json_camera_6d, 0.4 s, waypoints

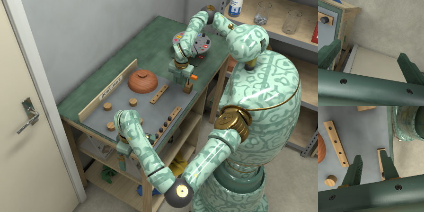R 103 -111 1515, -1 67 75, 89 35 -30, 35. L -111 194 1192, -1 68 73, -39 67 -63, 110. Base. Camera 1178, 2 -68 -74
{"right": {"position": [0.103, -0.111, 1.515], "rotation": [0.464, -0.656, 0.596, 0.886, 0.355, -0.299], "gripper": 0.035}, "left": {"position": [-0.111, 0.194, 1.192], "rotation": [0.921, 0.295, -0.256, -0.390, 0.670, -0.632], "gripper": 0.110}, "base": [0.000, 0.000, 0.000]}

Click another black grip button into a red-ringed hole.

{"right": {"position": [0.055, 0.034, 1.477], "rotation": [0.463, -0.649, 0.603, 0.886, 0.354, -0.299], "gripper": 0.035}, "left": {"position": [-0.111, 0.194, 1.192], "rotation": [0.921, 0.295, -0.256, -0.390, 0.671, -0.631], "gripper": 0.110}, "base": [0.000, 0.000, 0.000]}
